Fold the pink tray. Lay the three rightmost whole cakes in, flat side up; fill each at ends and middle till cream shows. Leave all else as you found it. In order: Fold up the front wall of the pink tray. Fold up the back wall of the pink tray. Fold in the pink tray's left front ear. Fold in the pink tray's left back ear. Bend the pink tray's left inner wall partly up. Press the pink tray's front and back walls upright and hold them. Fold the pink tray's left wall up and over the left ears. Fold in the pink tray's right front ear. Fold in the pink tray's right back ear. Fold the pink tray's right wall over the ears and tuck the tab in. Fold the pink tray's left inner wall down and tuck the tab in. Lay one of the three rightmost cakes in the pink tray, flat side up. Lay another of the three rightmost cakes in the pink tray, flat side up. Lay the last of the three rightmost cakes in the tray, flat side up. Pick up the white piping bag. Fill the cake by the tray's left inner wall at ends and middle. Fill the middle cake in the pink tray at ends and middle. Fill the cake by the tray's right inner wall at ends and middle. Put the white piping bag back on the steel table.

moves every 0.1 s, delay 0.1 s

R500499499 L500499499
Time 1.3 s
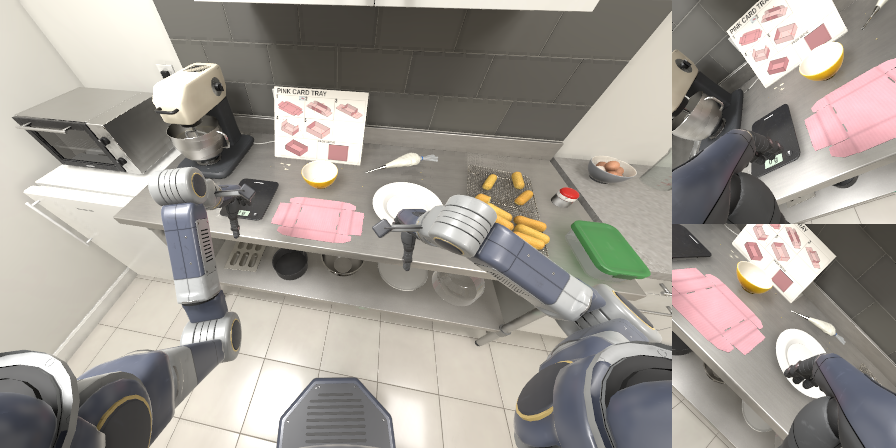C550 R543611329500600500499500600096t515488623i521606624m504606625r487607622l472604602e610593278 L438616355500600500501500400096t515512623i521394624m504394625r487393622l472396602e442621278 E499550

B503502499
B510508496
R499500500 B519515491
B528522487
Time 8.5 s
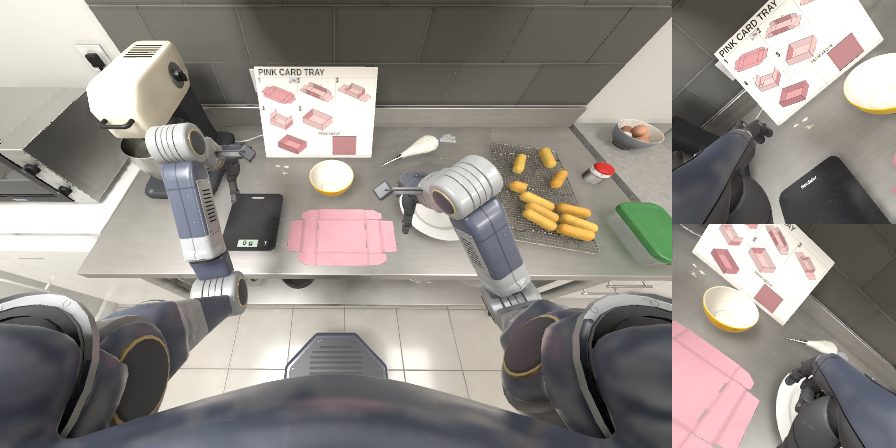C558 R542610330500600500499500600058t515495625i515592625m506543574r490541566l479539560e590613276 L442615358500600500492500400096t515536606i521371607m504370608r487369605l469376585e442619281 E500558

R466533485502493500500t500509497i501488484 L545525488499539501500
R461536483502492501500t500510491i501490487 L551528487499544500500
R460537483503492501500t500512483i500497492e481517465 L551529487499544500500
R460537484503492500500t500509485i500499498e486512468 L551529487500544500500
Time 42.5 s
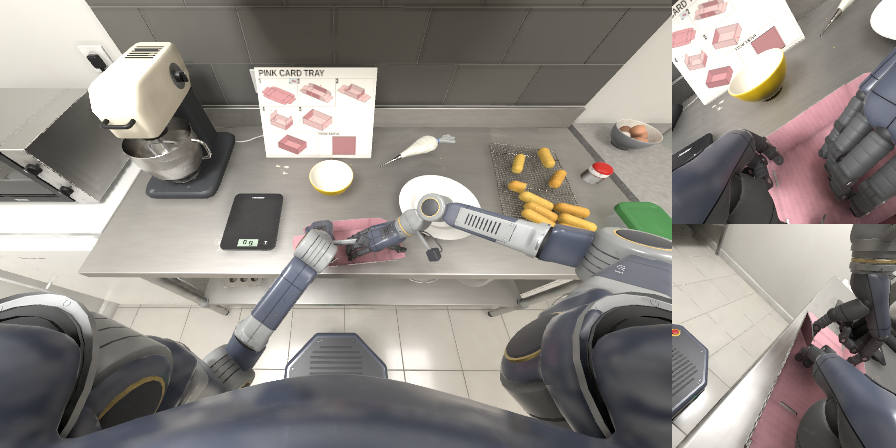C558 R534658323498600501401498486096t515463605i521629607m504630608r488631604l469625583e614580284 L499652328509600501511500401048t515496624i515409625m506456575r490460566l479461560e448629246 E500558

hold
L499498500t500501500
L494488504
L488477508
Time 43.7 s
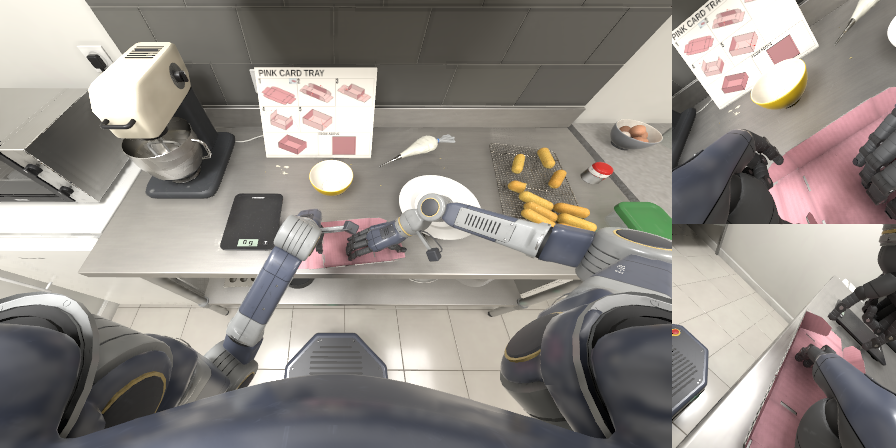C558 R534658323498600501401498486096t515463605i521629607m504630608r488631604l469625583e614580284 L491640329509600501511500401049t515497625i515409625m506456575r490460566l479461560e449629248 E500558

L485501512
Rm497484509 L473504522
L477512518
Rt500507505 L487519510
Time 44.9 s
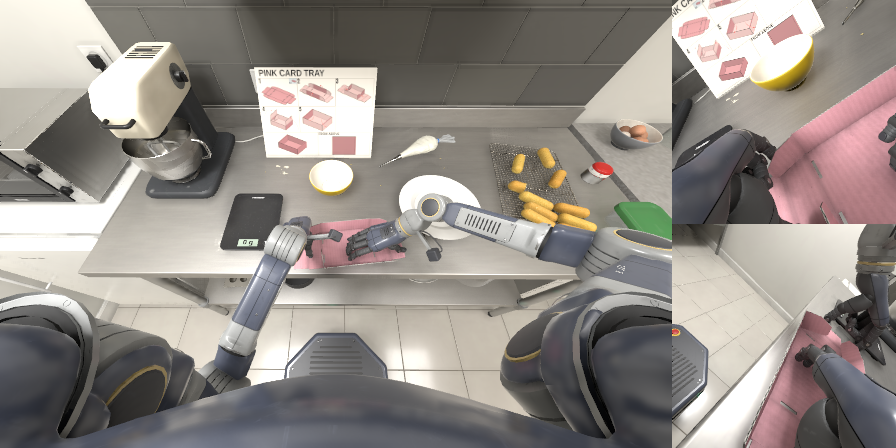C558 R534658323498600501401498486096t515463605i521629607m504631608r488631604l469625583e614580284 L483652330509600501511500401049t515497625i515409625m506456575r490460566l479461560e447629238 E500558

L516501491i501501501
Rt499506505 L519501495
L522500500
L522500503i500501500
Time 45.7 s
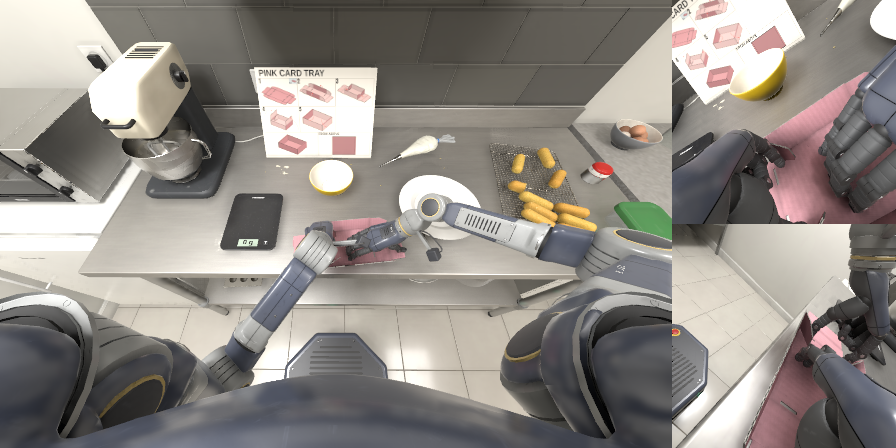C558 R534658323498600501401498486096t515463605i521629607m504630608r488631604l469625583e614580284 L499651328508600501511500401039t515491625i515417626m506456573r490460565l479461559e448629246 E500558

Rm496484509 L501501507t500500499i500498500m500500497r500500497l501499498
L499499502t499519500i498476500m500500503r500500502l500500502
L495488495i498477499r500500502l500501503
L491477489i499484499
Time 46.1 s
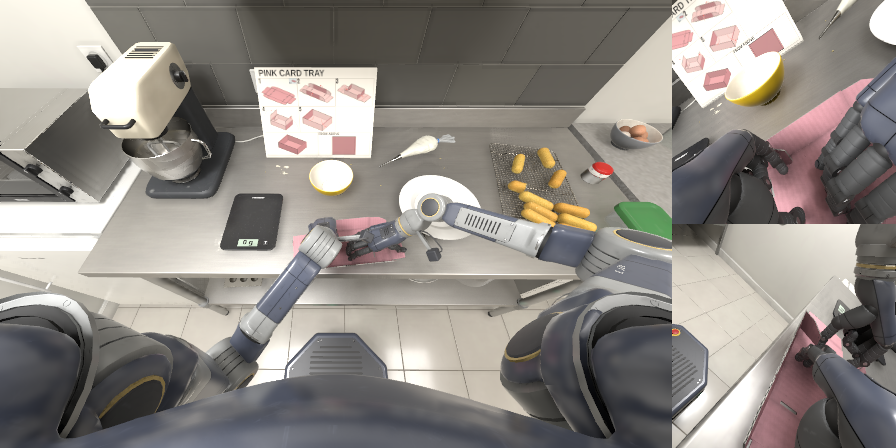C558 R534658323498600501401498486096t515463605i521629607m504631608r488631604l469625583e614580284 L500651330509600501511500401031t515484624i516421626m506457571r490460562l479460556e449629249 E500558

L484473489t500507500i500496500r500500502
L481475492t500506500i500502501
L487485496i500504501
Lr500499501
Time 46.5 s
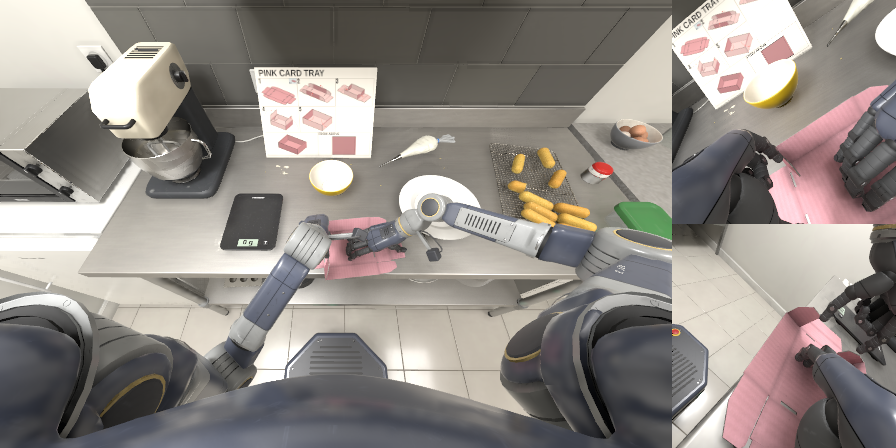C558 R534658323498600501401498486096t515463605i521629607m504631608r488631604l469625583e614580284 L494641326509600501511500401050t515497625i515406625m506456574r490460565l479461559e449629247 E500558

Lt500500499
hold
Lt500499500
Lt500499500
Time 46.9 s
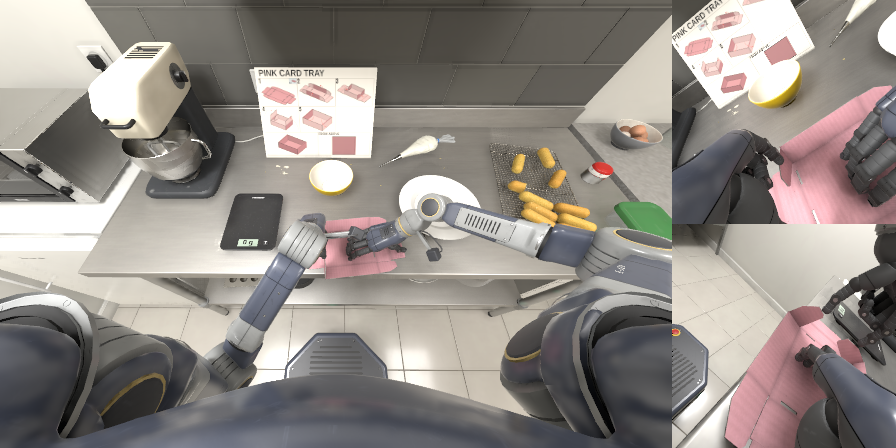C558 R534658323498600501401498486096t515463605i521629607m504631608r488631604l469625583e614580284 L493639325509600501511500401050t515498624i515409626m506456574r490460566l479461559e449629247 E500558

hold
L497501501500503500500t500497498i500503496
L494501500501510500500t501491491i501510486
L490502499501520500500t500488483i501511482
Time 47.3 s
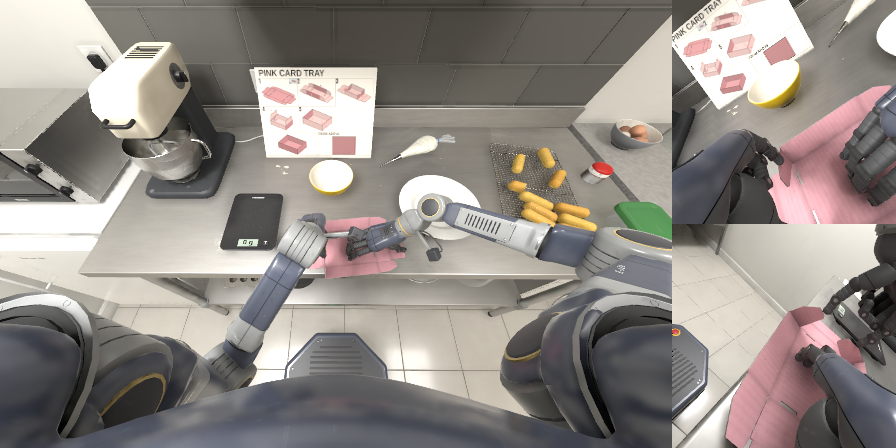C558 R534658323498600501401498486096t515463605i521629607m504631608r488631604l469625583e614580284 L493639326509600501509500400047t515496624i515411625m506456574r490460566l479461559e449629247 E500558

L486503498502532501500t500491485i501508486
L482503497503540501500t499498492i500503494
L481503497503543500500t499501500i500499500
L481503497503544500500t501495499i501505499m500500498r500500498l500499499
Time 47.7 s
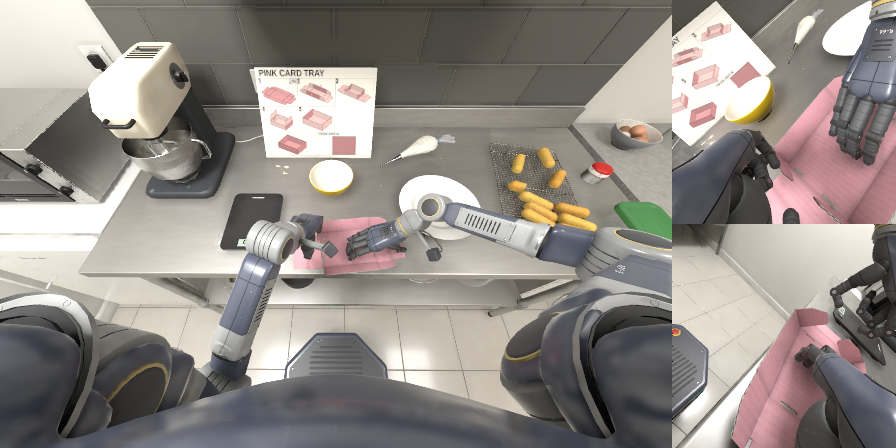C558 R534658323498600501401498486096t515463605i521629607m504630608r488631604l469625583e614580284 L488640324507600500465502406029t516484607i516423607m506456574r490460566l479461559e448629239 E500558

L481503497504544501500t500497499i500503499m500500499r500500499l500499500
L481503497504545501500t501493498i501506498m500500498r500500498l500499498
L481507497503546501500t500501499i499497501m500500501r500500501l500500501
L482511497503542500500
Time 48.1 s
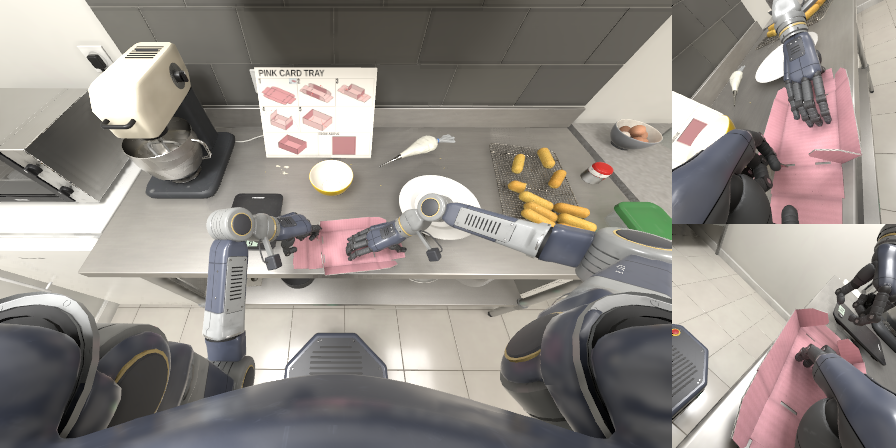C558 R534658323498600501401498486096t515463605i521629607m504631608r488631604l469625583e614580284 L479642323506600501415506448024t516481607i517427606m506456573r490460565l478460559e450629246 E500558

L489519498502527500500
Rm497484509 L495523500500512501500i500499500
L498515500
L499505500
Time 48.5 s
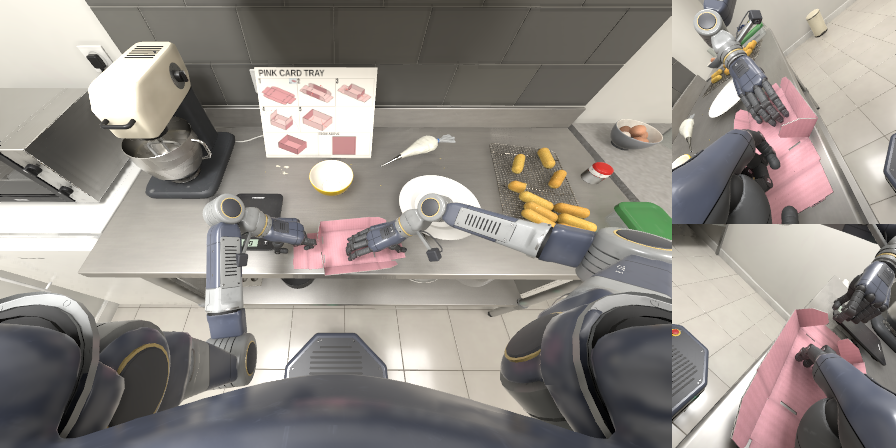C558 R534658323498600501401498486096t515463605i521629607m504630608r488631604l469625583e615580284 L474649321506600501401506489027t516482606i516423608m506456574r490460566l478461560e450629253 E500558

hold
hold
hold
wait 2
Le494500499
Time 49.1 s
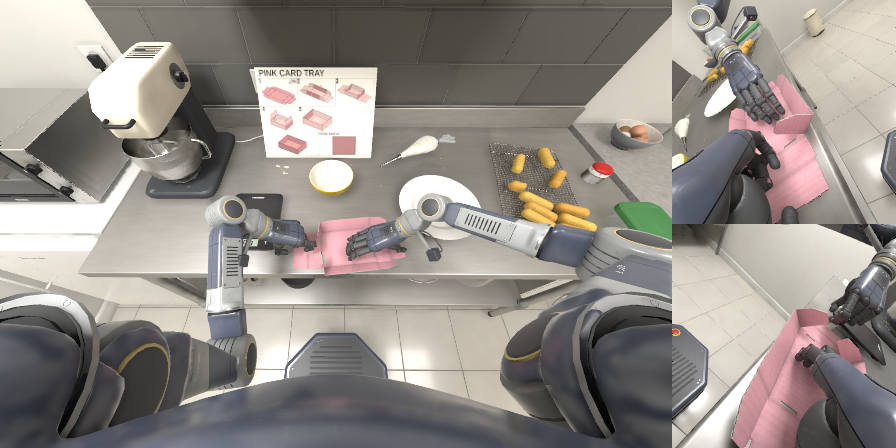C558 R534658323498600501401498486096t515463605i521629607m504630608r488631604l469625583e615580284 L474650321506600500401506489027t516482606i516423607m506456574r490460566l478461560e450629253 E500558

hold
Le492500499
hold
Le491500499
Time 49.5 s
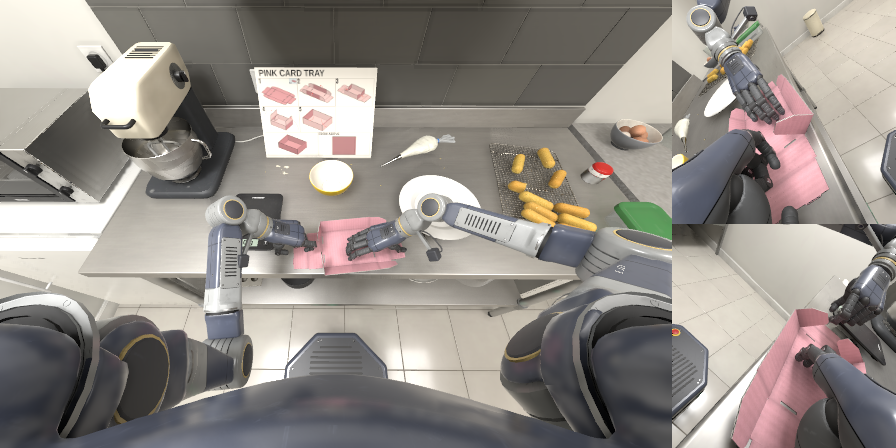C558 R534658323498600501401498486096t515463605i521629607m504630608r488631604l469625583e614580284 L474650321506600500401506489027t516482606i516423607m506456574r490460566l478461560e447629252 E500558

L500500501e489499499
Le489499499
Le490499499
Rm496484510 Le489499499
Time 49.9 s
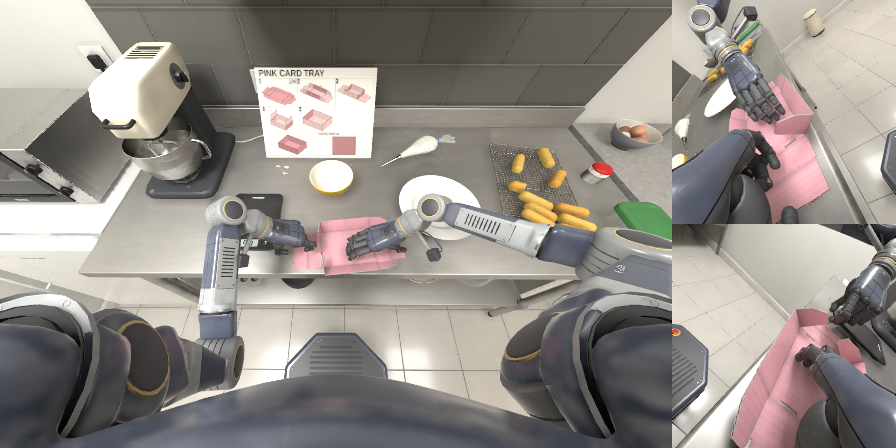C558 R534659323498600501401498486096t515463605i521629607m504630608r488631604l469625583e615580284 L475650321506600501401506489027t516482606i516423607m506456574r490460566l478461560e443629252 E500558

Rt499507505 Le488499500
Le487499500
Le486498500
Le484497500
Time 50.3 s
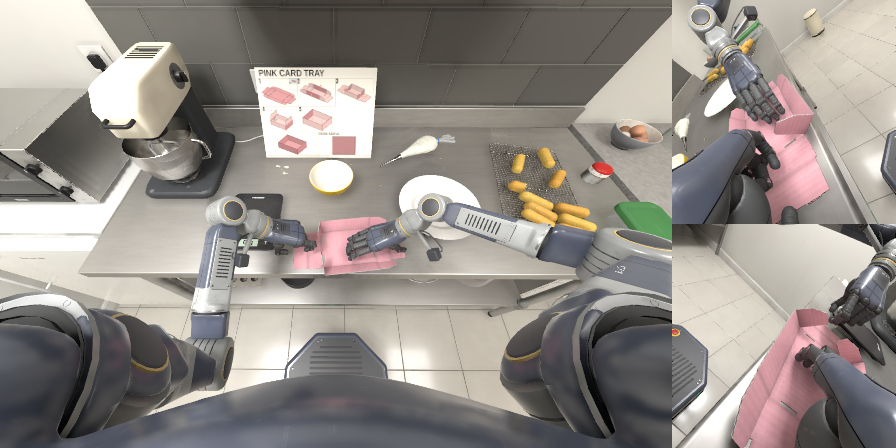C558 R534658323497600501401497486096t515463605i521629607m504631609r488631604l469625583e615580284 L474650321506600500401506489027t516482606i516423607m506456574r490460566l478461560e438628252 E500558

Rt499506505m496484509 Le481496500
Rm496484508 Le480495500
hold
hold
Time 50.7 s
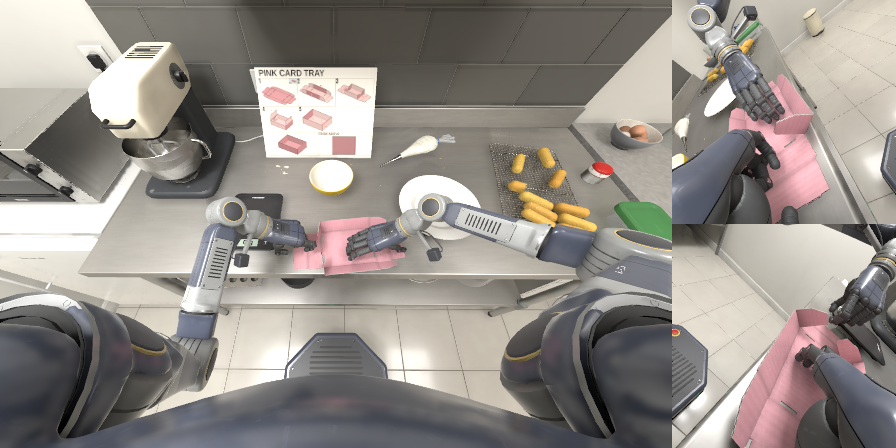C558 R534658323497600501401498486096t515463606i521629607m504631609r488631604l469625583e615580284 L475650321506600500401506489027t516482606i516423607m506456574r490460566l478461560e430626253 E500558

hold
L499507501
L499514501e504502494
L499516500e505502493
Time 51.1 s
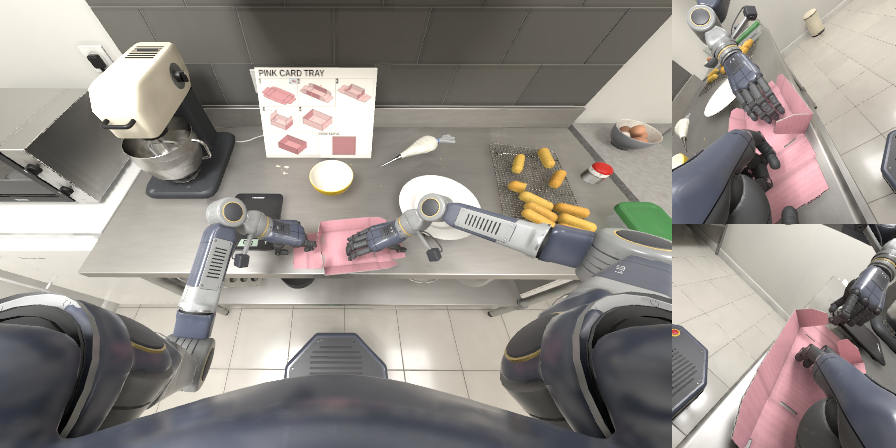C558 R534658323497600501401498486096t515463605i521629607m504630608r488631604l469625583e615580284 L474651321506600500401506489027t516482606i516423607m506456574r490460566l478461560e430626252 E500558

L500515501e505502494
L500512501e505502496
L501509501e503502497
Rm496485508 L502505501e502501498
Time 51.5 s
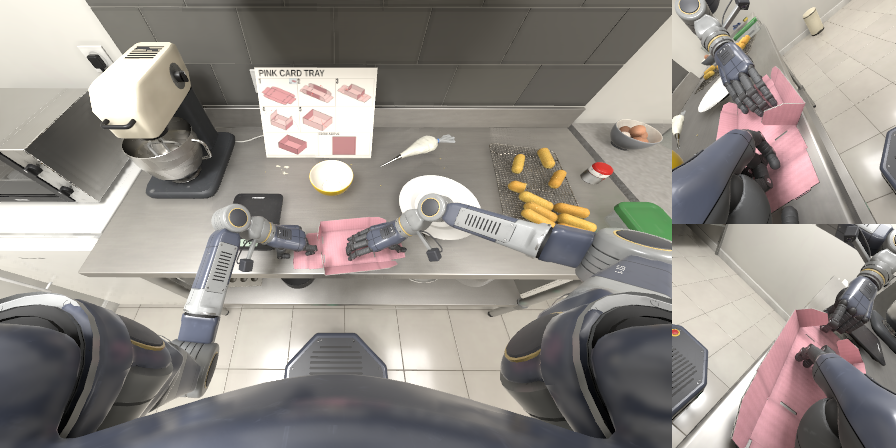C558 R534658323497600501401498486096t515463605i521629607m504630608r488631604l469625583e615580284 L475657321506600500401506489027t516482606i516423607m506456574r490460566l478461560e432627250 E500558

L504503501500500500500e501500500
L506503502
L507503502500500499500
L506503502500500498500
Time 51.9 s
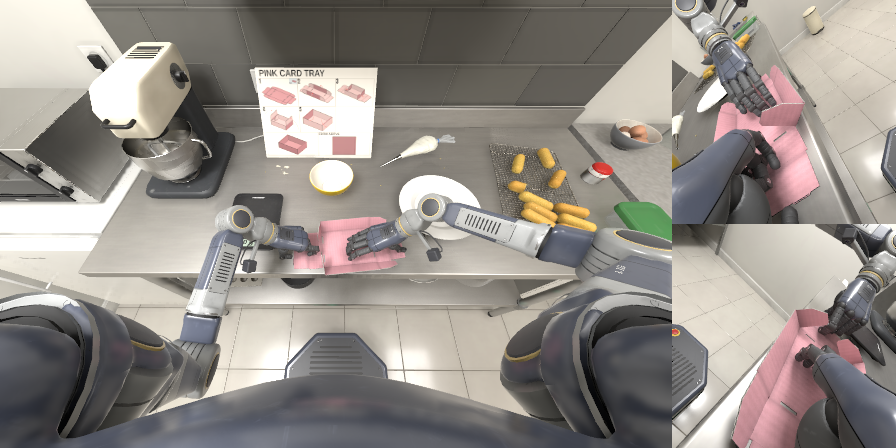C558 R534658323497600501401498486096t515463605i521629607m504630608r488631604l469625583e615580284 L476658322506600501401506489027t516482606i516424607m506456574r490460566l478461560e432627251 E500558

Rm497486507 L505502501500500497500
hold
Lt501499500
hold
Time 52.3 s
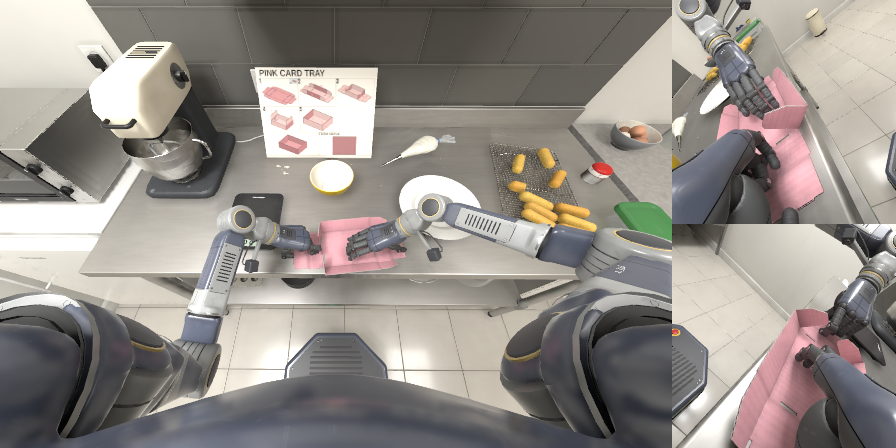C558 R534658323498600501401498486096t515463605i521629607m504630608r488631604l469625583e615580284 L478658322508600502401508488029t516484607i516424607m506456574r490460566l478461560e433627250 E500558

hold
Rm497486508 L503500500500501494500
L503496500501501489500
L502492500501500489500
L503490500501500492500t500497498
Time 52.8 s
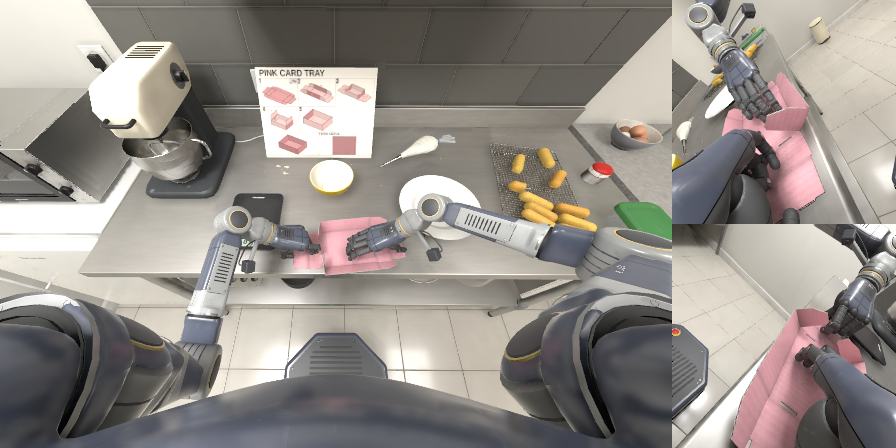C558 R534658323498600501401498486096t515463605i521629607m504630607r488631604l469625583e615580284 L478657322515599502402515489029t516484608i516424607m506456574r490460566l478461560e434627249 E500558

Rm496487509 L504488500500500494500
L506487500500500494500t500496498
L508489500500500495500
L510491500500501497500
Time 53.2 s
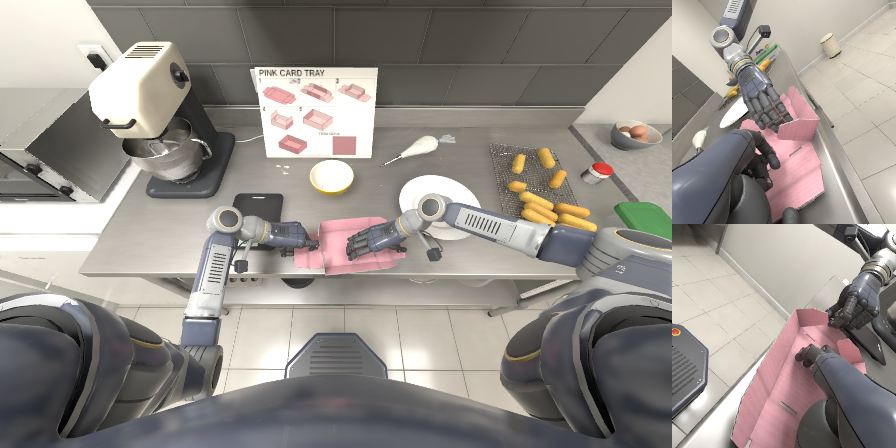C558 R534658323498600501401498486096t515463605i521629607m504630608r488631604l469625583e615580284 L479652322525597503404525489028t516483607i516424607m506456574r490460566l478461560e435627248 E500558

L511492501500501497500
L510493501500500497500
L511494501500500496500
L512495502500500495500t501500500
